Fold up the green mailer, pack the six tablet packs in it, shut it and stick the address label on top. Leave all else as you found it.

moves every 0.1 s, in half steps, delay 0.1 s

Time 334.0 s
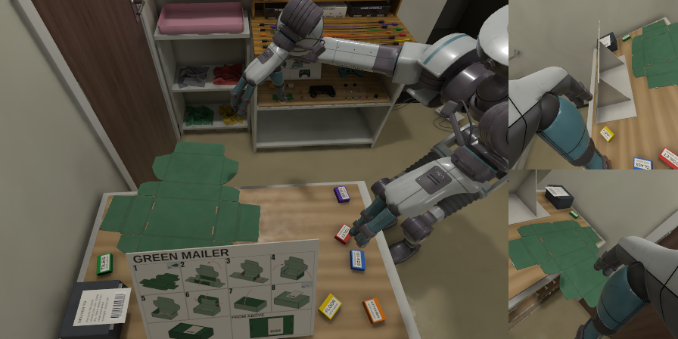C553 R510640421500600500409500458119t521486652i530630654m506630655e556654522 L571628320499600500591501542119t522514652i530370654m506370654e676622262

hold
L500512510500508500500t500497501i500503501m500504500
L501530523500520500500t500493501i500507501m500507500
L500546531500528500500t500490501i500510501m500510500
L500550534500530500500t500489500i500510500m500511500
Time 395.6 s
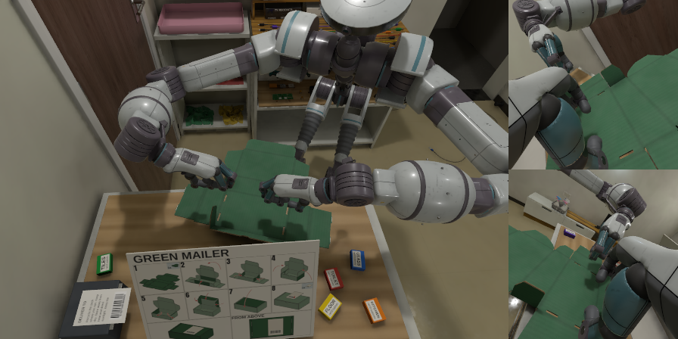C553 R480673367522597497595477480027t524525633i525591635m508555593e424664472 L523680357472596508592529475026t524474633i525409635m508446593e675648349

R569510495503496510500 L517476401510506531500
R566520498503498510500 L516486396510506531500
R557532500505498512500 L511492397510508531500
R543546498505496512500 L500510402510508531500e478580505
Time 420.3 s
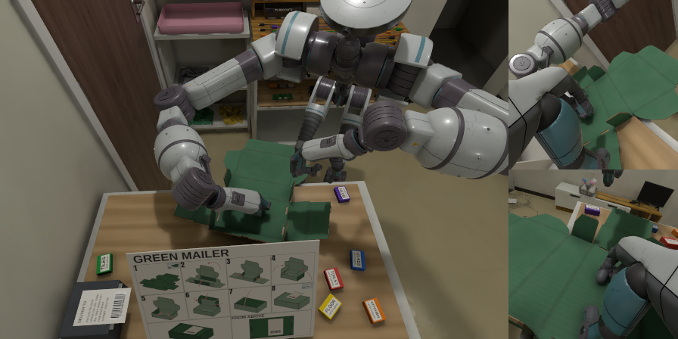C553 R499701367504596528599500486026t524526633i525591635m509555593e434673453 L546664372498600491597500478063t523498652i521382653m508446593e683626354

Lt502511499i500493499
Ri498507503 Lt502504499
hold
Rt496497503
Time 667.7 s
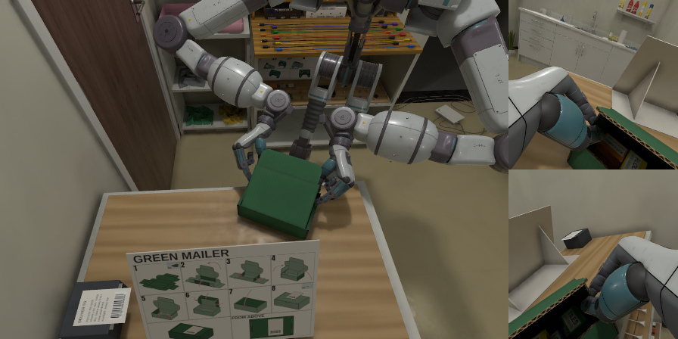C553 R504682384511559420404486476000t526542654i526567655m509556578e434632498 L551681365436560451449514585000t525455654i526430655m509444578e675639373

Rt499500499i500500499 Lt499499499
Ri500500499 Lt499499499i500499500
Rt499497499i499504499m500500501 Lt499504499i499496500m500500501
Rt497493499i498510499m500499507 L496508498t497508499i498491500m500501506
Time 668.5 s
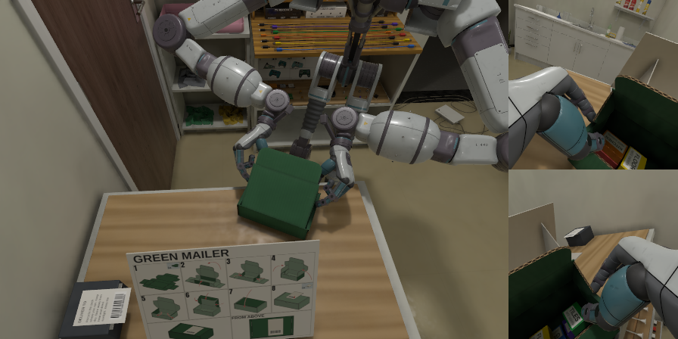C553 R504683384513561422404487474011t522535653i523581654m509553588e434632498 L550682365435561454451513586012t522464653i524418654m509445586e675639373

Rt500509498i500495499m500501503
Rt501518495i502484496m500502499 Lm500500503
R500500500t502519494i503482495m500500496 Lt500493499i501505499m501500500
Rt501509497i502489497 Lm500500498
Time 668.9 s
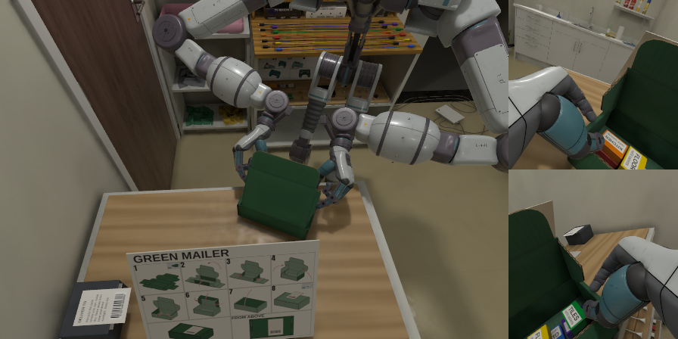C553 R504683384513561422404487474000t522548650i524576653m509554590e434631498 L550682365435561454451513586010t522462653i523418655m508446592e676639373

Rt499499500i500497499m500500496 Lm500500497
Rt498493503i500502501 Lm500500497
Rt498492502i499504501m500501500
Lm500500498
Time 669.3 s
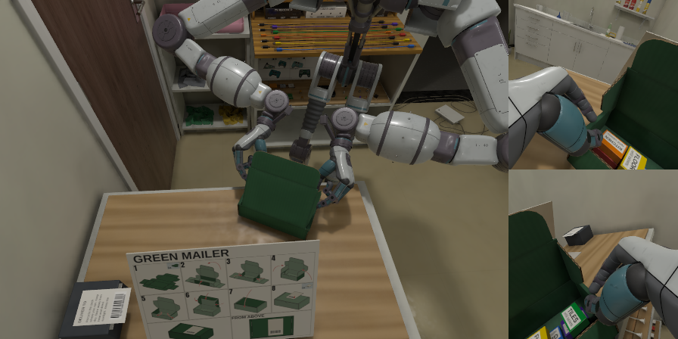C553 R504683384513561422404487474000t523547651i524576653m509554585e434631498 L550682365435561454451513586003t522456652i523419655m509445589e676639373

Rt499492502i499502502m500498505 Lm500500498
Rm500498505
Lt500506501i500503500m500501504
R497498500502500499500t500497500i500502500m499501502 L498498501t499509501i499500500
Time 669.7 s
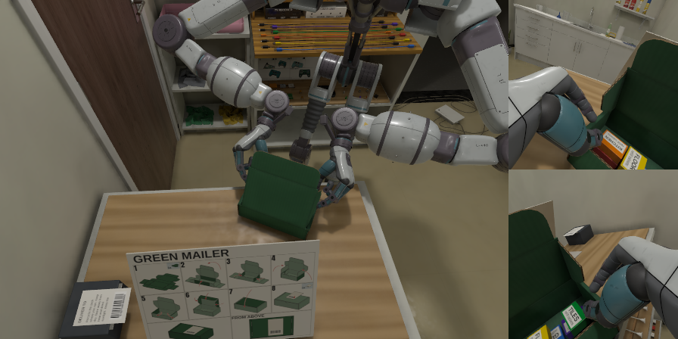C553 R504683384513561422404487474006t521538653i523578655m509552590e434631498 L550682365435561454451513586003t522456652i523419655m509445587e676639373

R495484497506502495500t500495500i499506500m499501502 L503484497507498499500t500511501i499498500e511506507
R491466495511506491500t500495500i499507500 L507466489514496499500i499497500m500499502e520508512
R489450493515508487500i499503500m500501502 L510452484520494496500t500503500e521508513
R492448494520508486500m500501501 L506446482523494497500i500499500e512506508
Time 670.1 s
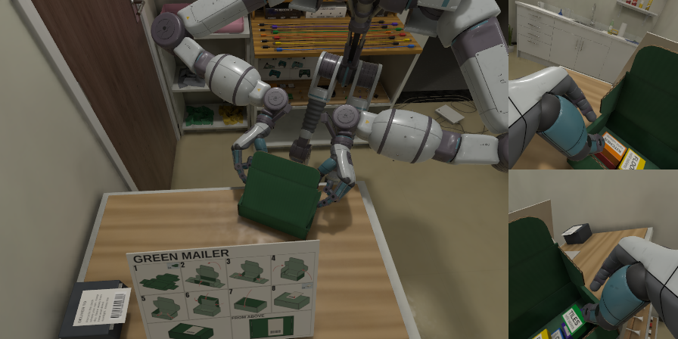C553 R503679383514564424403492476015t521534653i523584655m508554592e433628497 L551678364437564457449508586015t522467653i523417655m509446592e678640375

R490446490521508485500i500499500 L503448485526492497500
R491450489521508485500 L499450483524494498500
R492466484521508485500 L492464481523494497500
R498484478520506486500 L486484480523494497500
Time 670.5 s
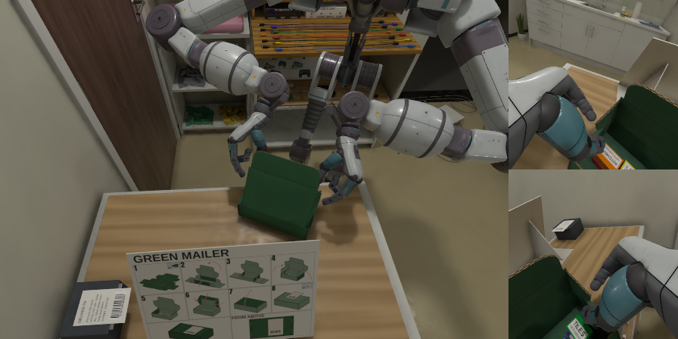C553 R501669382517572433402506481016t521533653i523584655m508554593e431622494 L552668361440572465445495584016t521467653i523416655m509445593e678638374

R500498482514504491500e502488475 L487498487516496497500
hold
hold
Rt500502500i500497500 Lt500498500i500502500
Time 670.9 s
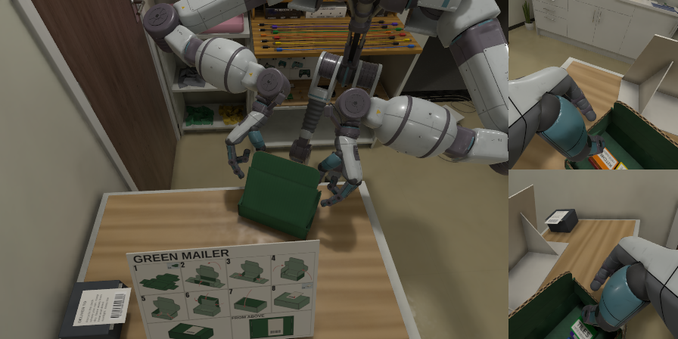C553 R501668379519576438402512484016t521533653i523584655m508554593e431620490 L550667359442576471443488582016t521467653i523416655m509445593e676638373

Rt500505500i501494500 Lt500495500i500505500
Ri501494500
Rt500504500i501494500 Lt500496500i501505500
Rt500504500i500494500 Lt500496500i501505500
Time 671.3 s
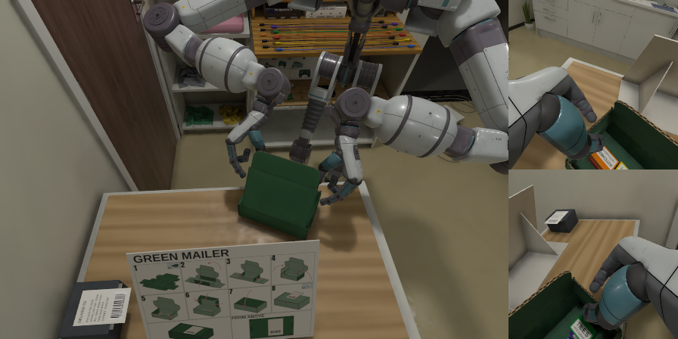C553 R501668379519576438402512484008t521537653i524578655m508554593e431620491 L550667359442576471443488582009t521463653i523421655m509445593e676638373

Rt500504500i500494500 Lt500496500i501505500
Rt500504500i501494500 Lt500496500i500505500
Rt500504500i501494500 Lt500496500i500505500
Rt500504500i501494500 Lt500496500i501505500
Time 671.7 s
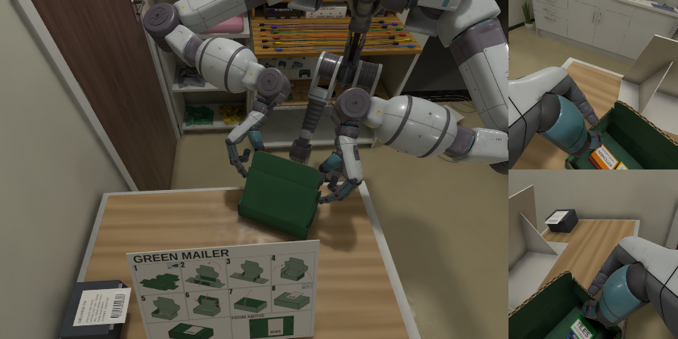C553 R501668379519576438402512484000t522542653i524571655m508554593e431620491 L550667359442576471443488582001t522458653i524427655m509445593e676638373

Rt500504500i501495500 Lt500496500i501505500
R500500500t500505498i501493497 Lt500496500i500500499
Rt502516494i503482492m500500497 Lt500496500i500499499
Rt503527489i505473487m500499496 Lt501491497i502513496m500500499
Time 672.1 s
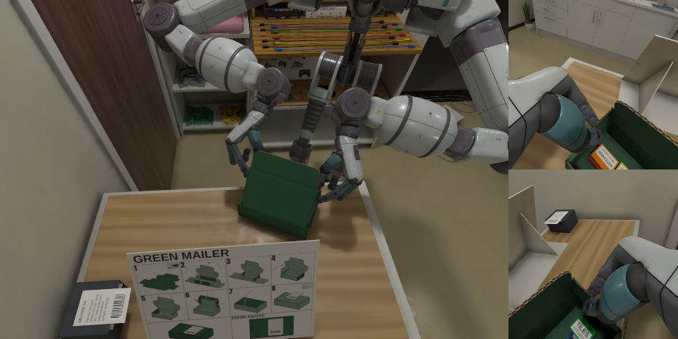C553 R501668379519576438402512484000t522543653i525566655m508554593e431620491 L550667359442576470443488582000t522454653i524428655m509445593e676638373

Rt503530488i506472486m500500496 Lt502481492i504525491m500501496
Ri506471486m500500496 Lt503473488i506533486
R507500499500502497500m500500496 L495500504501496502500i506530486m500500496
R513500497501504494500m500500496 L488500507504494502500m500500496
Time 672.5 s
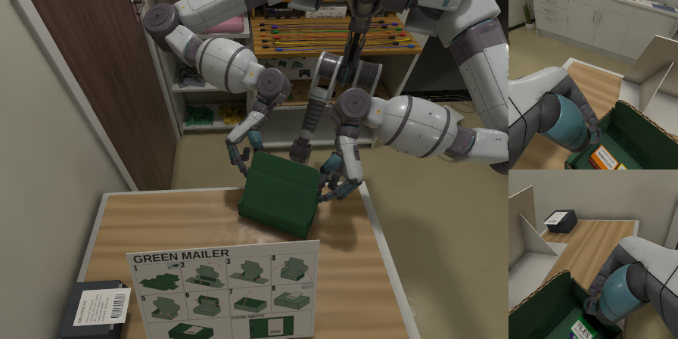C553 R501668379518576438402512485000t522546652i525566655m508554587e432621490 L550667359442576470443488581000t523452653i525432655m509446589e675638373

R519502498498504494500m500500496 L483502511503496503500m500500496
R519506498493502498500 L485506513498500504500m500500496e486510499
R518518506488494507500m501500496 L493518516487506506500e504508505
R516528513481486515500 L498528520475512505500t501473488m500500496e519508510
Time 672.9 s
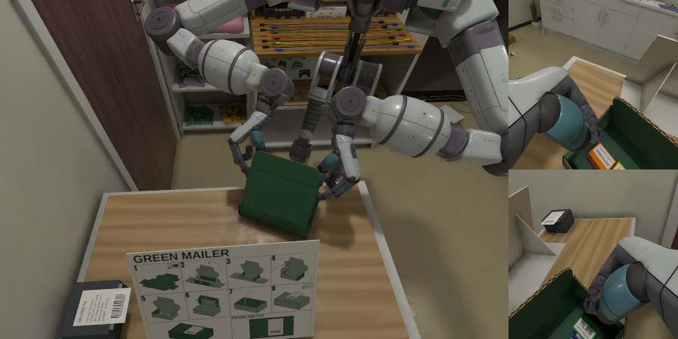C553 R503668379517574435401513489000t523546652i525567655m508554583e433624488 L549668361442575467440488579000t524452653i525431655m509446584e672640373

R513536515478484518500 L502536519471516503500e527512517
R510542512480484517500t501527489i506469485m500501498 L501542514474516503500t500473488m500499497e530526527
R508544506483486514500 L499544508478514502500e532542536
R506544498485488513500 L494544502481514502500e529546541
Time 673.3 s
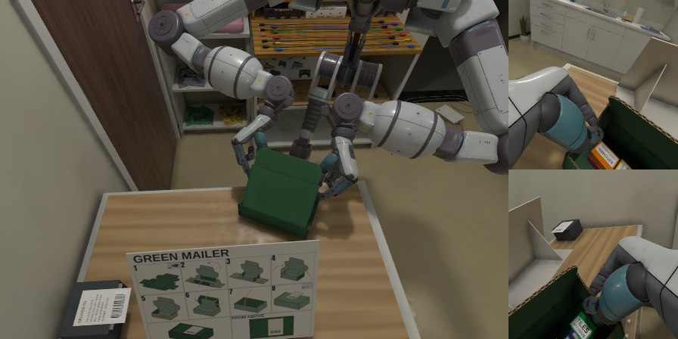C553 R504674382512567427402497481000t523545653i525567655m509555579e434628493 L550674363439567458445503584000t523453653i525432655m509445580e677645378

R502540490488488510500 L492540496484512500500e524538535
R500536487491488508500 L491536492487512500500e520524528
R501524489 L491526492e514512514
R504518492 Le509502505
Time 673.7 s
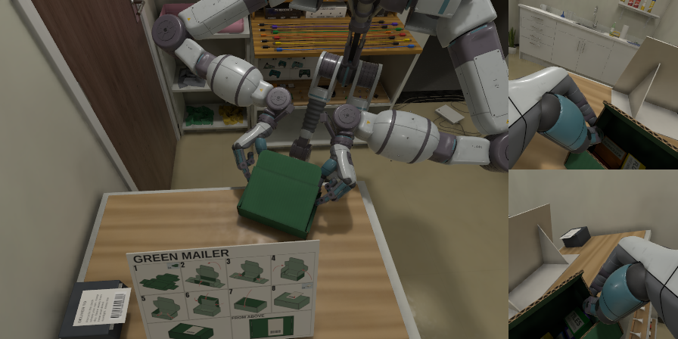C553 R503679381510561421403487477000t523544653i525567655m509555579e435631495 L550679362436561453449513585000t524454653i525432654m509445580e681651383

hold
Li505528487m500499499
R504512492504494499500
hold
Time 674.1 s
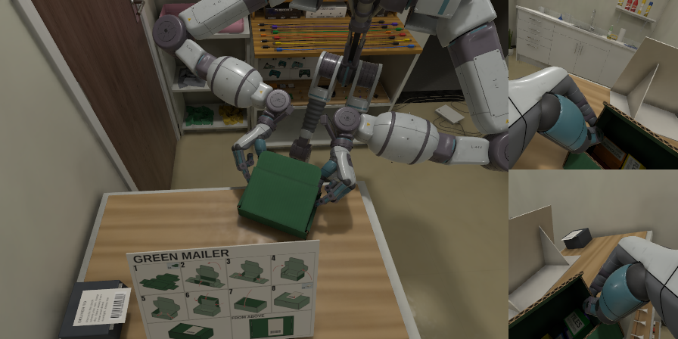C553 R503680381510560421403487477000t523544653i525567655m509555579e435631495 L550679362436560452449513585000t524454653i525432654m509444579e681652384

hold
hold
L495502497
L497496497t499477491i503521491
L497496497t500492498i501507498
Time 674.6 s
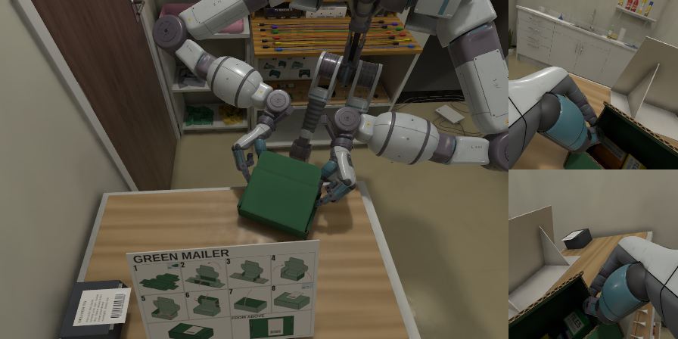C553 R503680381510560421404486477000t523544653i525567655m509555579e435631495 L550679362436561453449513585000t524455653i526432655m509444579e681651384

Rt500529488 Lt500501500i500499500
Rt502529488
L499500498502504499500
Lt500500499i500500499
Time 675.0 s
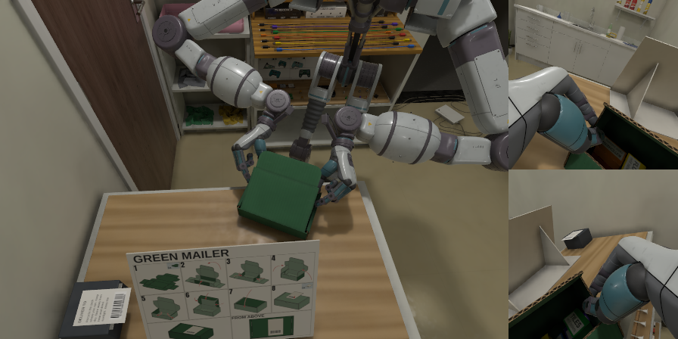C553 R503680381510560421404487477000t523544653i525567655m509555579e434631495 L550679362436561454450512586000t524457654i525430655m509444579e682651383

Lt500502499i500498499
L497500497t499507500i499493500m500501504
Lt497509500i498490500m500502508
Lt498506500i498490500m500502509
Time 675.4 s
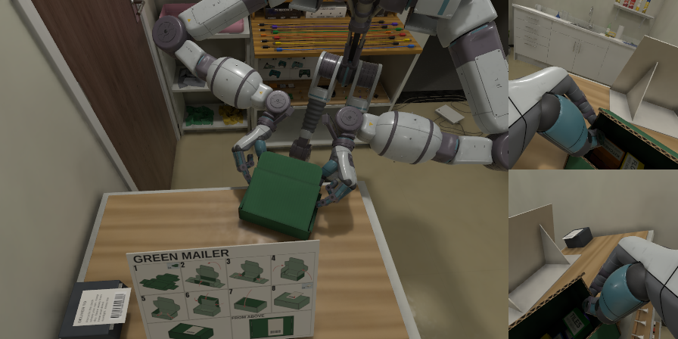C553 R503681380511561421404487476000t524545653i525566655m509555579e435631495 L550679362436562455451512586006t524461653i525424655m509445581e682650383

Lt498502500i498493500m500502505
Lt499499500i499498500m500501504
L503500503i500502500m500500503
L510498518m500500503
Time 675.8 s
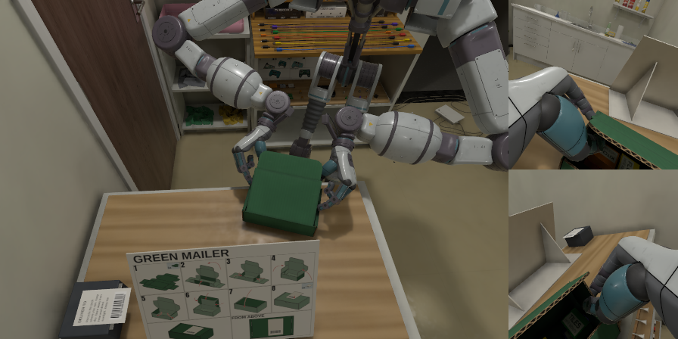C553 R504681380512561422404488476000t523545653i525565655m509555579e435631495 L550679362435562455451512586013t521465653i523416655m509447589e682650383

L518494537i500503500m500499502
L525492546m500499502
L529490541500502500500
L539490519499508496500e549496525
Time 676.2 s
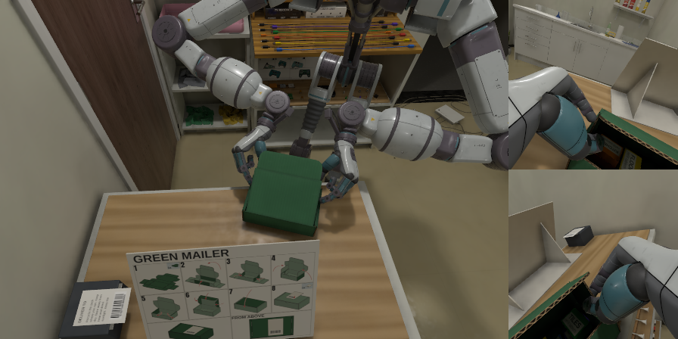C553 R504681380512561422404488476000t523545653i525565655m509555579e434631495 L555677370435562455452512587011t521464653i523420655m509446592e685652386

L548488499498512491500e572472521
L555488485495516488500e584448514
L550484479495520488500t500499500e582430505
L529474463500526487500t500496500i500504500e572416493
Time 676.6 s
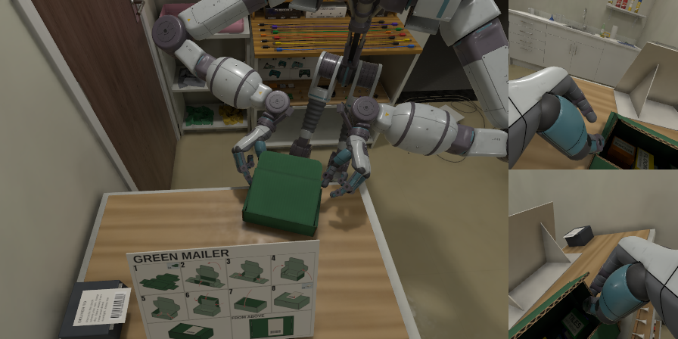C553 R504681380512561422404488476000t523545653i525565655m509555579e435631495 L563675369436565459460517590011t521464653i523420655m509446593e700643389

L504452445504532486500e556404480
L485438432507536484500t500496500i501504500e540398473
L477440434508538481500t500496500i501504500e527408473
L455450449507538484500t500496500i501504500e499430467
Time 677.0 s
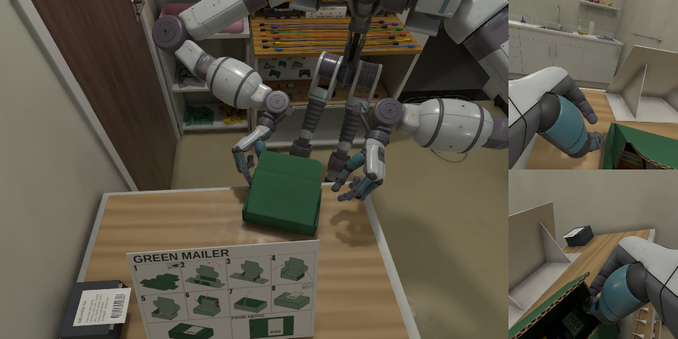C553 R503681380512561422404488476000t523545653i525565654m509555579e434631495 L564667359436572475482518597005t522460653i524424655m509446593e708625384

L434466467507536484500t500496500i500504500e468454459
L417478478507536484500t500496500i500504500e445470452
L409486484508538481500t500496500i500504500e434474448
L409492487508538481500t500496500i501504500e427474446
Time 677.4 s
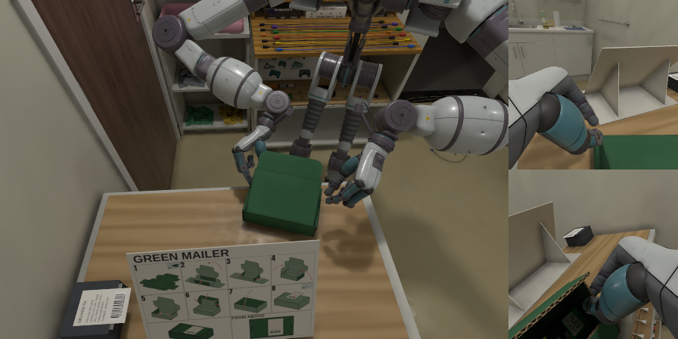C553 R504681380512561422404488476000t523545653i525565654m509555579e435631495 L551661354441581493508515599000t522455653i524429655m509446593e700618376

L409492490507538484500t500496500i501504500e423470447
L411500498507536484500t499496500i500504500e418472451
L413510507507536484500t499500500i500501500e418476456
L421528521506538482500t500492497i501508497m500500499e418484464
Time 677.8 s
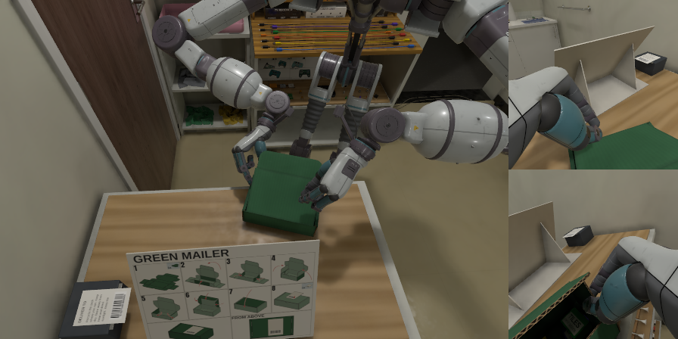C553 R504681380512561422404488476000t523545653i525565654m509555579e435631495 L534661354453587511534507594000t521451653i525433655m509446593e684613366

L435540528507534484500t502481493i503518493m500500496e429490470
L463540528504522489500t503479492i504521492
R500500500 L489530522502510496500t502487496i502513496m500500496
R500494503 L503514510t500496498i499505498m500500496
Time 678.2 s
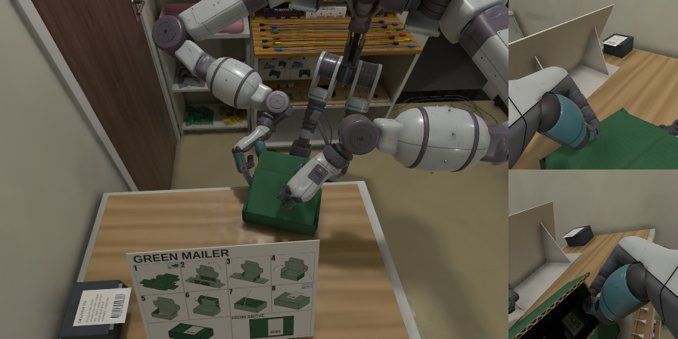C553 R503681380512561422404488475000t523545653i525565654m509555579e434631495 L524668359465591522552500585000t522449653i529436655m509446589e674612362

R498486507t502522492i504479491 Lt499499499i496500499m500500496
R498488507t500508498i501493498 L500500500t500499499m500500496
Rt500499500i501500500
Ri500500499 Lm500500499
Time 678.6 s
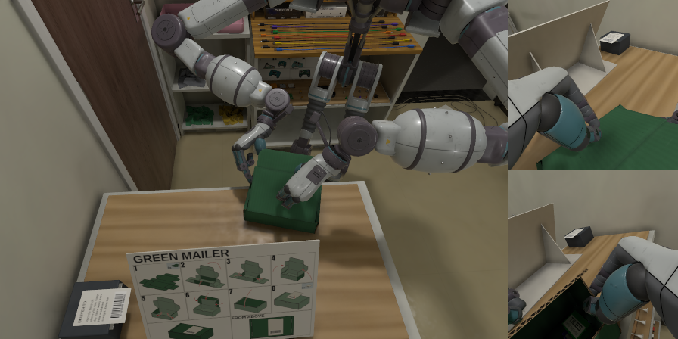C553 R503679381512562422404488475000t523544653i525566655m509555579e434630496 L524669360464591522553500585000t521451652i525434655m509446584e674613362

Rt500499500i500500499 Lm500500501
Ri500501500
Rt500498500i500503500
Rt499493500i499509500m500499504 Lm500500501
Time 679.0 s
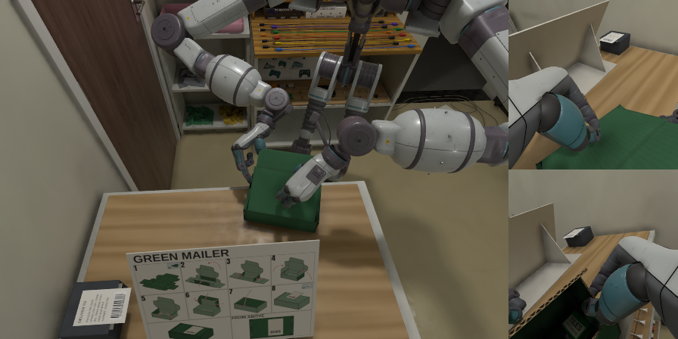C553 R503679381513562422404488475000t523542653i525568655m509555579e434630496 L524669360464591522553500585000t521451652i525434655m509446584e674613362

Rt498490500i498513500m500499508
Rt498493500i498510500m500499509
Rt499498500
Rt500502500m499500506
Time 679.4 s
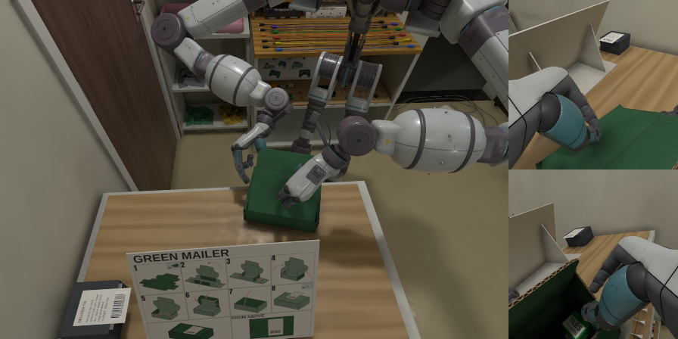C553 R503679381513562422404488475013t522534653i523580654m509554587e434630497 L524669360464591522553500585000t521451652i525434655m509446585e674613362

R501500504t500502500m499500503
R507496521m500500503e498496507
R513492538e496496514
R514490551e495494522
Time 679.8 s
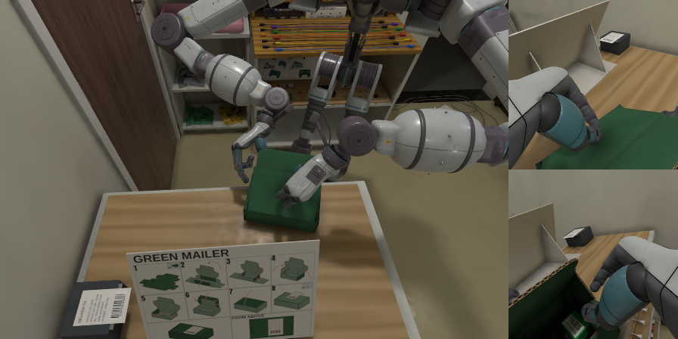C553 R504679384513562422404488475011t522535653i523581654m509554592e433629498 L524669360464591522553500585000t521451652i525434655m509446585e674613362

R505490550m500501501
R485488541501494504500
R464490532504486507500 L501504502
R450488528503482510500 L502512506
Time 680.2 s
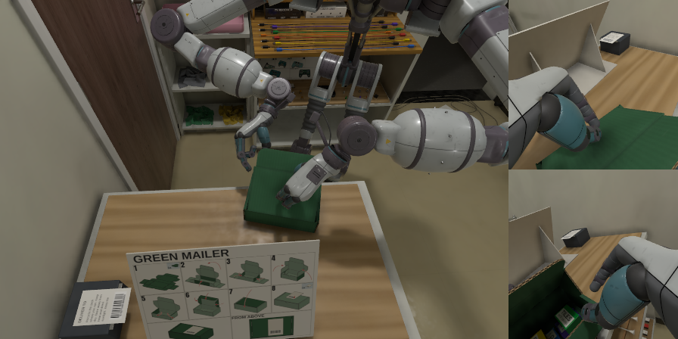C553 R502676394514563424405485471011t522536653i523581654m509554593e430625507 L524669360464591522553500585000t521451652i525434655m509446585e674613362

R451486525506480511500t500502500e474430578 L503522510
R467476514509474511500t500505500i501497500e478428565 L505528512t501488496i502512496m500500501
R489462496512468511500 L505526509t502478491i504522490m500500499
R515468487515466511500t500505500i501497500 L505526506t503476489i505525488m500500496
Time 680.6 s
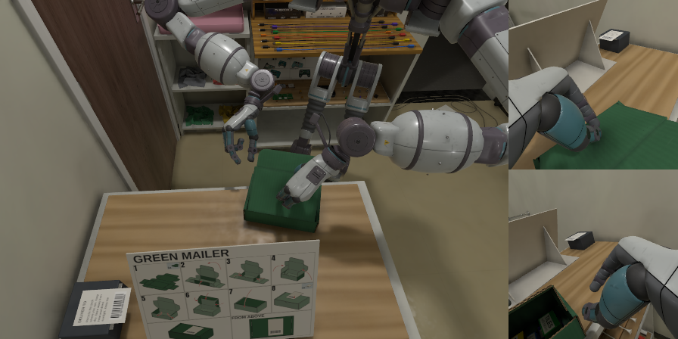C553 R496673397520567429412481457008t522539653i524579655m509555593e426612520 L525672362464591522553500585000t521449652i525434655m509446585e675615363

R531478485515466511500t500504500i500497500 L505528506t502484493i504517493
R543492486516466513500t500504500i500497500 L504528505t501492496i503509496m500500496
R544496484516466513500t500504500i500497500 L504528505t500500499i501502499m500500496
R544498484515464511500t499504500i500497500e497480474 L504526505t499503500i498498501m500499497
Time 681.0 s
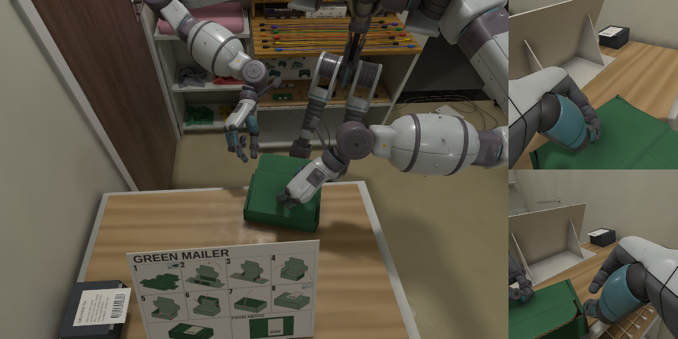C553 R503670395528576442426479436001t522544653i524575655m509555593e425608518 L526676363464591522553500585000t522448651i528434654m509446580e675618364

R543500486515464511500t499504500i500497500e497476468 L505526503m500499500
R544502484515466511500t500504500i500496500 L504518502t499499499i501505499m500500504
R546504483515466511500t500504500i500496500 Lt500488495i503517493m500500505
R543508483515466511500t500504500i500496500 Lt503476489i505528486m500500502
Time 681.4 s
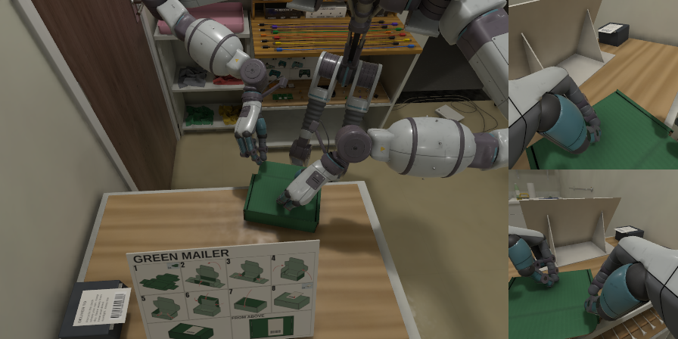C553 R512670393533584458445481419000t521548653i524571655m509555593e425604511 L526679363464591522553500585000t522449650i527433655m509445581e676619365

R544510482515468511500i501496500 Lt502475490i503526487m500499499
R562520478512478508500i500496500e509502420 Lm500499497
R575526475507488505500e516520406 Lt501510503i500496502m500501511
R557522481t501509497i501492497m500500498 Lt501507503i500499501
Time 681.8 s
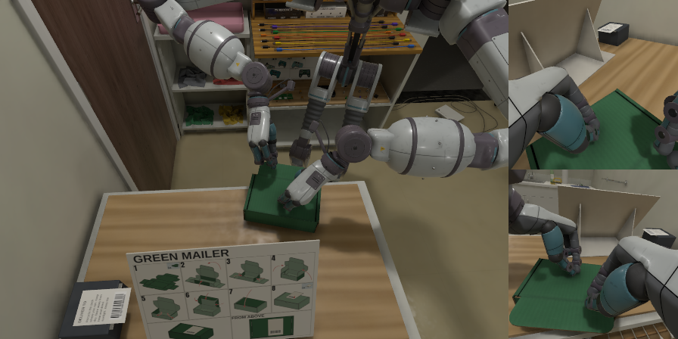C553 R523674389534590472462486409000t521550654i524568655m509555593e426604496 L526679364464591522553500585000t520447650i525435654m509444581e676619365

R524508491500498500500t501505498i501496498m500499496 Lt501504503
Lt500502502
Rt500504499m500500496 Lt500500501
Ri500497499m500500497 Lt500500501i500502500
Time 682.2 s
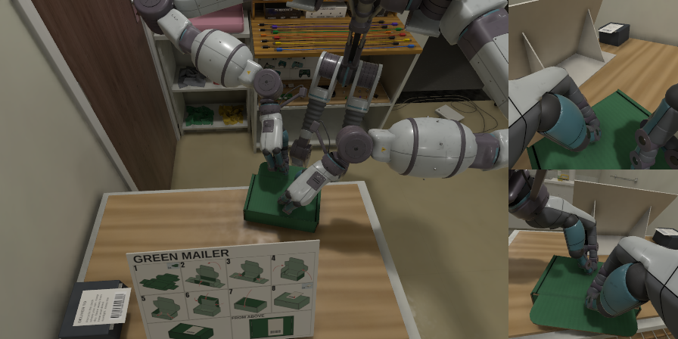C553 R528675388534590472463486408000t521551653i525568655m509554589e427606493 L526679363464591522553500585000t521449652i525432656m509446593e676619365

Rt500504499m500500497 Lt502493498i502513496m500500498
Rm500500498 Lt503482493i504525490m500501496
R500502500 Lt504474488i506533485
Lm500500496
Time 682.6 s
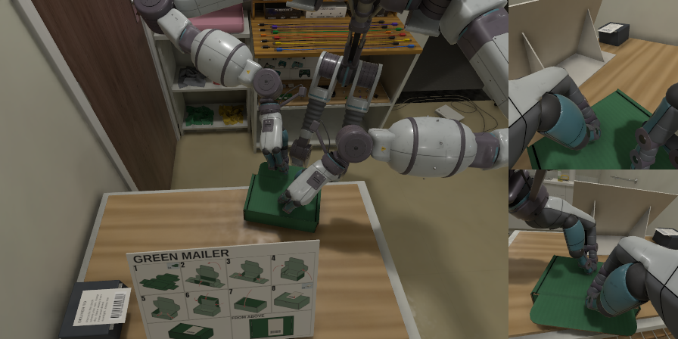C553 R528675388534590472463486408000t521552653i525568655m509554586e427606493 L527679363464591522553500585000t521448652i527435655m509446590e676619365

Rt501503499i501497500 Lt503477490i504528487m500500496
Lt503485493i504521491m500500496
Ri501497499 L499502498t502492496i503513495m500500496
Rt500503499 Lt501499498i502505498m500500496
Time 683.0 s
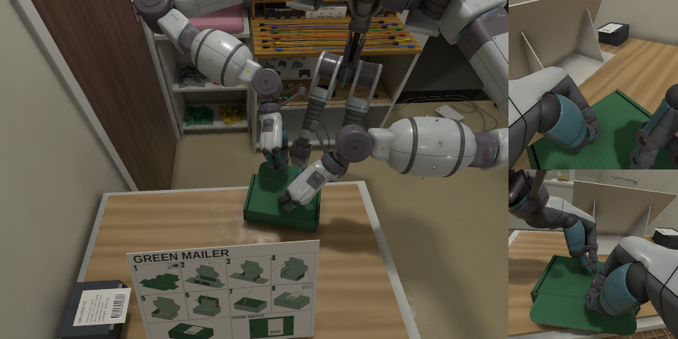C553 R528676388534590472463486408000t521551653i525568655m509554586e427606493 L526679364464591522553500585000t520448652i525436655m509446585e676619365

Lt501503500i502500500m500500496
Lm500499497
Lm500499500
L501502502t500501500i500501500m500499502
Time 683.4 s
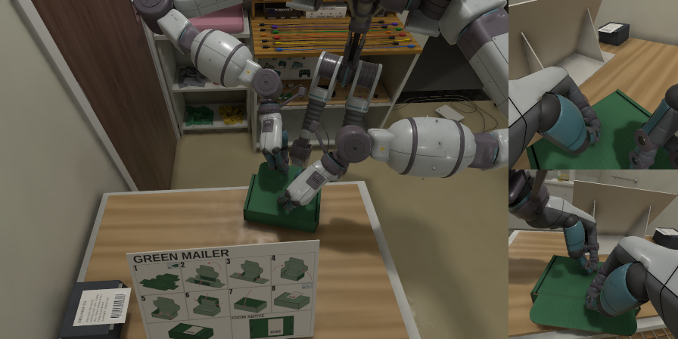C553 R528676388534590472463486408000t521552653i525568655m509554586e427606493 L526679363464591522553500585000t521451651i527434655m509445581e676619365

R499502498 L501506502t501492497i501510496m500500504
L501508502t502481492i503522490m500500502
R497502500t500502499 Lt503475489i505527487m500500499
Lt503478490i506523489m500500496
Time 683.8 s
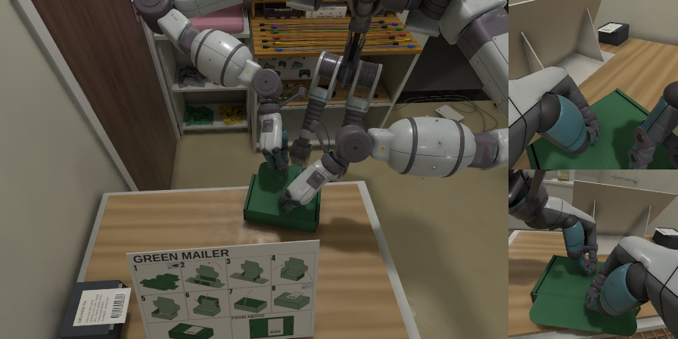C553 R528676388534590472463486408000t521551653i525568655m509554586e427606493 L526679364464591522553500585000t520449650i525437654m509445583e676619365

Lt502486494i505515494
Lt500511501i501493502m500500511
R500502497 L500508497t500509501i500493502
R502504499 L499508498501500502500t498510502
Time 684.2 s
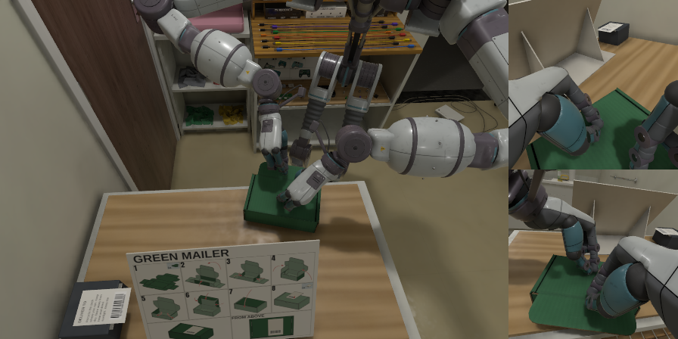C553 R528676387534590472463486408000t521551653i525568655m509554586e427606493 L526680364464591522553500585000t521454650i528434655m509446592e676620365

R500504500e503492500 L501510502t499508502i498497501e499494506
R500504500502500499500e507482502 Le498486510
Re510474502 L501512502t500506502i499499500e496478514
R500506500e513474503 L501514502i500503499e496476517
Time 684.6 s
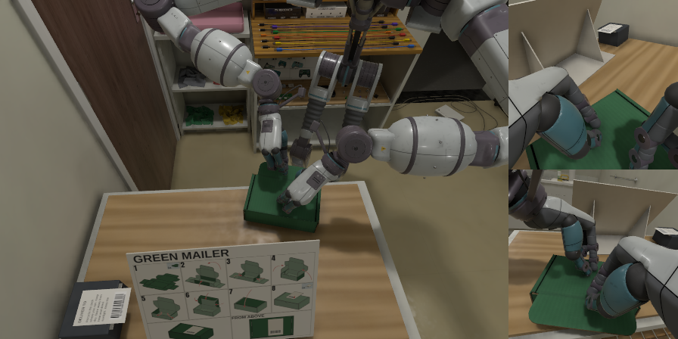C553 R528676387535590473463486408000t521551653i525568655m509554586e428603493 L526679364463590522553500585000t521456651i527433656m509445593e676616367

Re514470504 Lt501493498i501515494m500501497e492472519
Re517466504 Lt502481493i504525488m500501496e492470522
R500502500e517466504 Lt502477491i504525487m500501496e491468523
R500502500e518466503 Lt502478492i505521489m500500496e491468523
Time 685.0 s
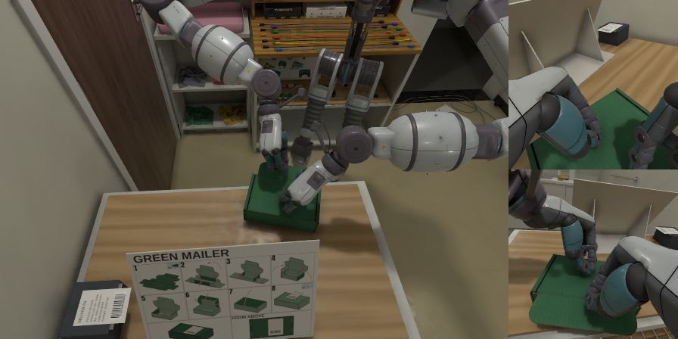C553 R528676388535590473463486408000t521551653i525568655m509554585e431597494 L526680364464590523553500585000t522455650i526441652m509446589e675609370

R500500500e517468504 L500510500m500500496e491472523
R497500500500500500500e515472506 L500508500m500500496e491478520
R500500500e511480504 L500506500t503478492i505522489m500500496e493484516
R500498500e507488502 L499504498t503477492i505523489m500500496e496490511
